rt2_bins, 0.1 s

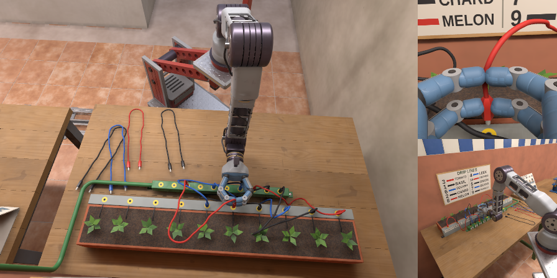R 734 -502 137, 64 -76 1, -76 -65 -1, 0, tips 19 -8 130, 18 5 129, -18 10 131, -18 -11 131. Base. Camera 810 -717 939, -33 36 -87, 72 69 1

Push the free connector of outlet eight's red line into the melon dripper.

0 127 128 126 128 128 128 255 128 128 128 128 128 128 128 128 128 128 128 128 128 128 128
